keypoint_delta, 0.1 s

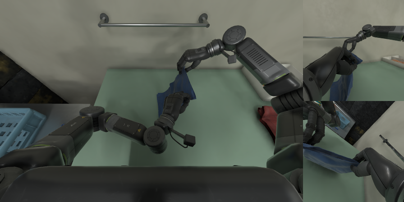R 161 356 413, -28 96 2, -96 -28 4, 0, tips 15 46 121, 20 58 125, 4 55 125, -13 51 122, -28 53 109. L 155 368 242, 71 52 48, 6 63 -78, 0, tips 17 -47 122, 23 -59 126, 4 -53 124, -13 -51 121, -27 -53 110. Base. Head 0 54. Camera 573, 0 84 55, 100 0 0

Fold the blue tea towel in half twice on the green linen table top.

R503472504511503499510505499t504520490i499483493m500494497r500500500l500500500 L503481503512484500509484500t502479489i497517493m501506497r500499500l500500500 B500500500 E500500
